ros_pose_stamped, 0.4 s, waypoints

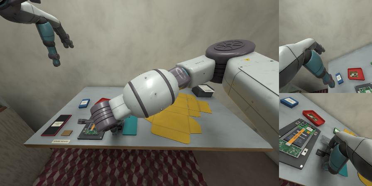R 629 61 802, 3 -1 -100, 98 -22 3, 8, tips 24 37 133, 27 76 135, 9 54 88. L 731 247 1190, 35 2 -94, -94 0 -35, 119, tips 22 14 152, 30 -130 154, 6 -130 154. Base. Camera 267 -13 1249, 84 -12 -52, -14 -99 0
right_pose: {position: {x: 0.6293, y: 0.0606, z: 0.8023}, orientation: {x: 0.780, y: 0.625, z: 0.010, w: 0.012}}
right_gripper: {position: 0.0077}
right_thumb: {thumb_x: 0.0244, thumb_y: 0.0372, thumb_z: 0.1328}
right_index: {index_x: 0.0267, index_y: 0.0761, index_z: 0.1349}
right_middle: {middle_x: 0.0087, middle_y: 0.0545, middle_z: 0.0883}
left_pose: {position: {x: 0.7314, y: 0.2467, z: 1.1902}, orientation: {x: -0.696, y: 0.696, z: -0.116, w: 0.132}}
left_gripper: {position: 0.1190}
left_thumb: {thumb_x: 0.0215, thumb_y: 0.0136, thumb_z: 0.1519}
left_index: {index_x: 0.0299, index_y: -0.1296, index_z: 0.1536}
left_middle: {middle_x: 0.0058, middle_y: -0.1301, middle_z: 0.1545}
base: {forward: 0.0000, left: 0.0000, turn_left: 0.000}

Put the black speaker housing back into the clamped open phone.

right_pose: {position: {x: 0.6293, y: 0.0606, z: 0.8084}, orientation: {x: 0.781, y: 0.625, z: 0.010, w: 0.012}}
right_gripper: {position: 0.0000}
right_thumb: {thumb_x: 0.0251, thumb_y: 0.0417, thumb_z: 0.1317}
right_index: {index_x: 0.0275, index_y: 0.0717, index_z: 0.1336}
right_middle: {middle_x: 0.0088, middle_y: 0.0545, middle_z: 0.0829}
base: {forward: 0.0000, left: 0.0001, turn_left: 0.000}
